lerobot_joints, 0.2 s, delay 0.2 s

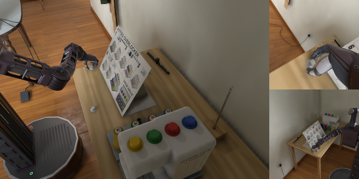R joints 48 10 -81 85 17 -67 60, 488 100 17, 0 0 -100, 94 34 0, 38, tips 13 14 104, 20 64 105, 5 64 105, -8 34 56, -18 33 50. Torso joints 637. Base. Camera 389 -883 769, 26 65 -72, 92 -39 -2
{"j1.pos": 48.2, "j2.pos": 9.9, "j3.pos": -80.5, "j4.pos": 85.5, "j5.pos": 17.4, "j6.pos": -66.7, "j7.pos": 60.1, "grip.pos": 47, "thumb_x.pos": 13.0, "thumb_y.pos": 13.7, "thumb_z.pos": 104.4, "index_x.pos": 20.0, "index_y.pos": 63.6, "index_z.pos": 105.4, "middle_x.pos": 4.8, "middle_y.pos": 64.2, "middle_z.pos": 105.3, "ring_x.pos": -8.1, "ring_y.pos": 34.2, "ring_z.pos": 55.6, "little_x.pos": -17.9, "little_y.pos": 32.8, "little_z.pos": 50.0, "t1.pos": 636.8, "forward.pos": 0.0, "left.pos": 0.0, "turn_left.pos": 0.0}

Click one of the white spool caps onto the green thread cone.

{"j1.pos": 48.2, "j2.pos": 9.9, "j3.pos": -80.5, "j4.pos": 85.5, "j5.pos": 17.4, "j6.pos": -66.7, "j7.pos": 60.1, "grip.pos": 30, "thumb_x.pos": 13.1, "thumb_y.pos": 19.9, "thumb_z.pos": 104.4, "index_x.pos": 20.0, "index_y.pos": 55.5, "index_z.pos": 105.4, "middle_x.pos": 4.8, "middle_y.pos": 56.2, "middle_z.pos": 105.3, "ring_x.pos": -8.1, "ring_y.pos": 34.2, "ring_z.pos": 55.7, "little_x.pos": -17.8, "little_y.pos": 32.9, "little_z.pos": 50.0, "t1.pos": 636.8, "forward.pos": 0.0, "left.pos": 0.0, "turn_left.pos": 0.0}
